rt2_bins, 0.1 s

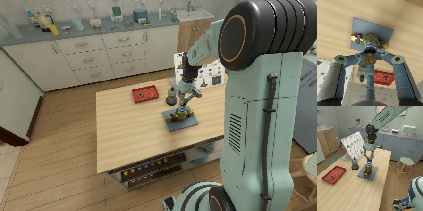R 479 -96 990, 0 0 -100, 27 96 0, 22, tips 0 -19 145, 17 9 144, -16 10 145. Base. Camera 43 188 1553, 60 -19 -77, -30 -96 0

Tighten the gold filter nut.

0 128 128 128 128 128 88 243 128 128 128 128 128 128 128 128 128 128 128 128
